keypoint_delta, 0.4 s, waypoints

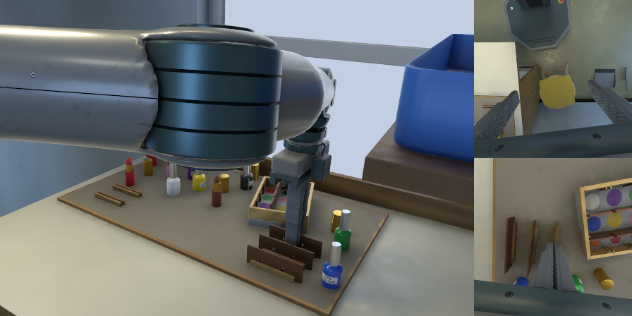R 113 382 613, 0 100 0, 54 0 84, 2. L -623 94 757, 0 100 0, -93 0 38, 128. Base. Camera 419, 1 36 93, 100 -3 0

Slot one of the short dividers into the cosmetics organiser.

R501480500501500505497500496 B500500500
